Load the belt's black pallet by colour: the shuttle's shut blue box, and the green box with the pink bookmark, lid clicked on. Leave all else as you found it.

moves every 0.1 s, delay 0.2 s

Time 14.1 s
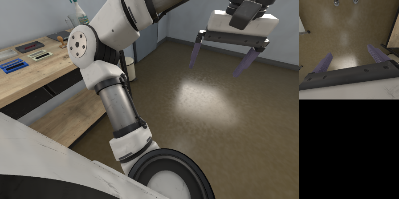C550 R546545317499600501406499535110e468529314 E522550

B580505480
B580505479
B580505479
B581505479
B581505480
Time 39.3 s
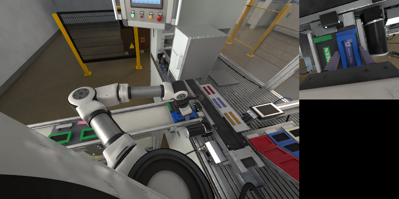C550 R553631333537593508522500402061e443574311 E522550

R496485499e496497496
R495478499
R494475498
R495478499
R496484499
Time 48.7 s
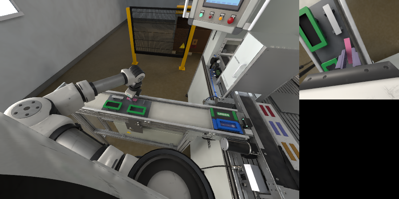C550 R472630362477596516542495591017e427560285 E522550

R461487483500491504500
R454497479499490505500
R453502478499490505500
R459502481499491504500
R469502486499493504500
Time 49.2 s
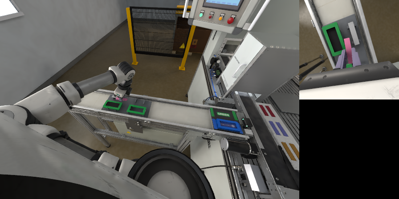C550 R455624354470595512530498595017e424555275 E522550

R480501491499495503500
R490501495
hold
hold
hold
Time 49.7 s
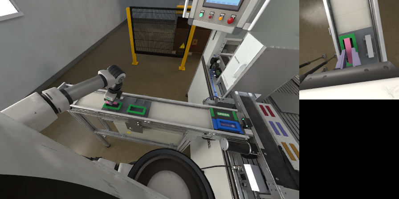C550 R443624349465593508521500598017e422553266 E522550

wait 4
R501504500
R501509500
R501511500
R501509500500500500510
R500505500500500500508
R500502500
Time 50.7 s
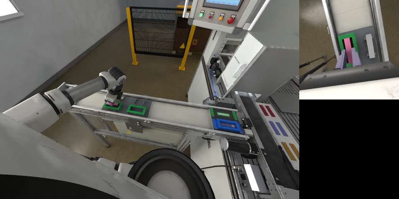C550 R444627349464593508522500598017e422555267 E522550

hold
hold
hold
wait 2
R500492500
R503485500500500500539
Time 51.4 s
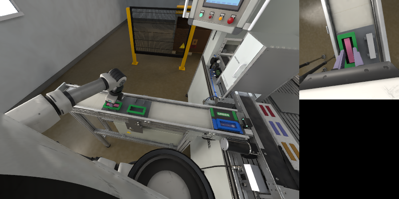C550 R444628349464593508522500598025e422555267 E522550

R515484497500500499500
R529489494
R540495492500499499500
R546500491500499499500
R549504490499500498500
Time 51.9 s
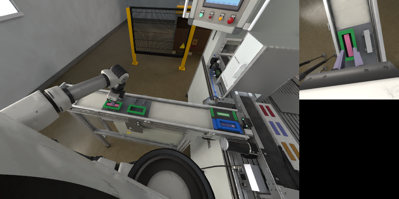C550 R450623348465593508522500598025e423552268 E522550

R548505489499500498500e507504525
R544504490e508505525
R537503492500499499500
R527502495
R518501497500500499500
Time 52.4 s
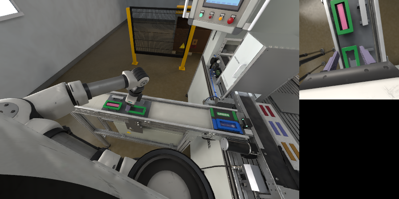C550 R473624343467594507521500598064e426553279 E522550

R509501498
hold
hold
hold
hold
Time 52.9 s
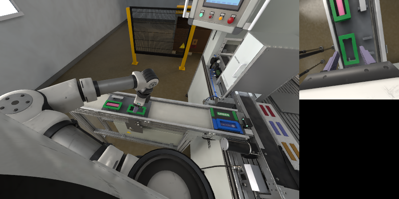C550 R482624341468594507520499598064e428552285 E522550

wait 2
R498507500499501500500
R495514500
R494516501
R495513501
R497507500500501500500
hold
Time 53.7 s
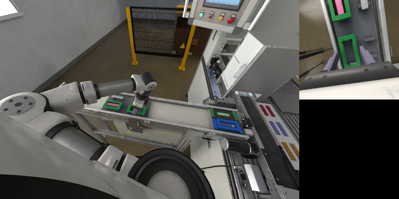C550 R480629341468595507521500598064e428555284 E522550

R500500500
R500500500500500500460
R500500500500500500460
R500500500500500500460
R500500500500500500460
R500500500500500500490
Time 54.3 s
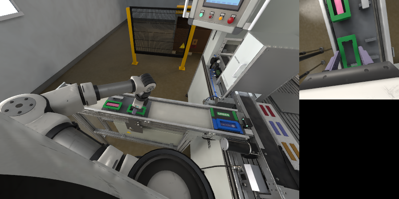C550 R479631341468595507522500598055e427556284 E522550

R500500500500500500490
R500500500500500500490
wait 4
R499491500
R496483501
R482482504
R467488507
R454495510
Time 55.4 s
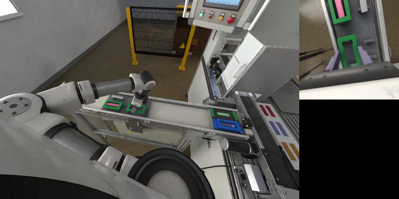C550 R478626341468595507522500597055e427554283 E522550

R449500511
R451503510
R457502509
R468501507
R479501505
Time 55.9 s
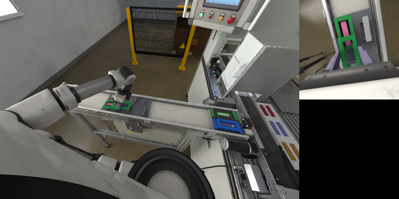C550 R455625346468595507522501598055e423553270 E522550

R490501502
hold
R500500500
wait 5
R492501502
R484502504
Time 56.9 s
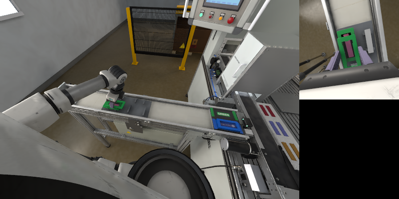C550 R447625348468595507522500598055e422554267 E522550

R484503504
R489504502
R495505501501500500500
R498505500
R500505500
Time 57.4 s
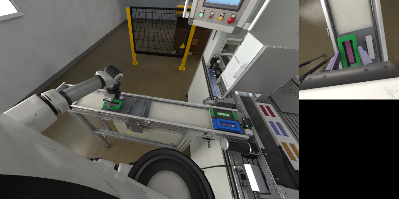C550 R442627350468595507522500598055e421555266 E522550

R500505500
R500506500
R500508500
R500508500
hold
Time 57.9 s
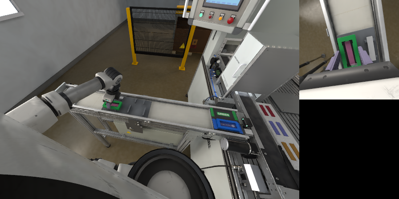C550 R442628350468594508522500598055e421556266 E522550

hold
R500502500
R500496500
R500489500
R500483500
R500484500
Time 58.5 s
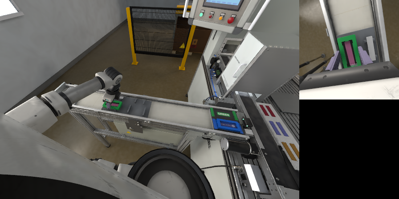C550 R442627350468595508522500598055e421556265 E522550

R500489500
R500494500
hold
hold
hold
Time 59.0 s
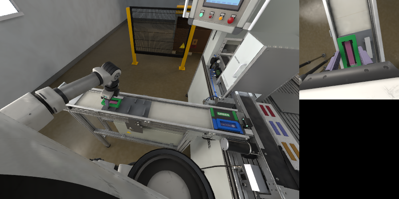C550 R442622350468595508522500598055e422553264 E522550

R507499500500503500500
R514498501500507500500
R524496501500512500500
R531495502500516500500
R536495502499519500500
R537495502499520500500
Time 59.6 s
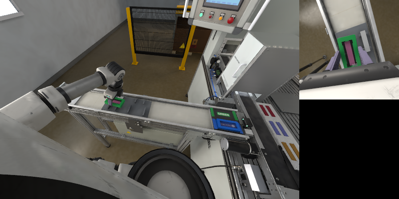C550 R449621350470595511534500594055e422552265 E522550

R538495501500520500500
R538495501500520499500
R538496501500521499500
R538497500500521500500e503503513
R538497500500520500500e503504514
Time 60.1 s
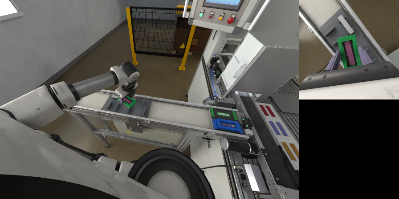C550 R468618351475595521564500576055e424551270 E522550

R538497500500520500500
R538498499500520500500
R539498499500520500500
R539498499500520499500
R538499499500520499500
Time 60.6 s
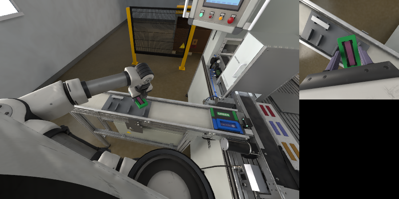C550 R487616350484595528587500548055e426552277 E522550

R538499498500520500500
R538499498500520500500
R538499498500520500500
R539500498500521499500
R539500497500521499500
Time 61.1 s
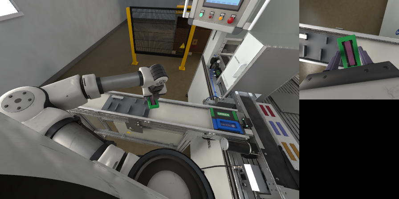C550 R507616350495595532599500515055e430552287 E522550

R538500497500520500500
R538500497500520500500
R538501497500520500500
R538501496500520500500
R538501496500520500500
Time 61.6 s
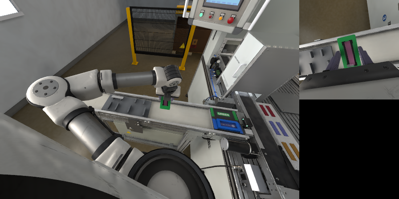C550 R527616348507595532598500478055e436554299 E522550

R538500496500520499500
R538501496500520499500
R538501495500520500500
R538502495500520500500
R537502495500521500500
